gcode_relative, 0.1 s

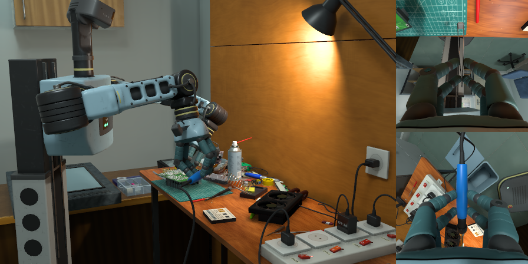R 421 -352 227, 21 -17 -96, -92 31 -25, 13, tips 18 -14 131, 19 15 130, -19 15 130, -19 -15 130. L 357 106 124, -53 -23 -82, 42 -91 -1, 4, tips 19 9 131, 19 -11 131, -19 -8 131, -19 8 131. Base. Camera 437 -1431 517, -2 98 -17, 100 1 -1

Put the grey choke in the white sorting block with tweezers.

T1 G91 G1 X-0.1 Y-0.3 Z-0.1 A0.0 B0.0 C0.0 S0.0
T2 G91 G1 X12.7 Y-21.7 Z-1.6 A0.1 B0.1 C7.2 S0.0
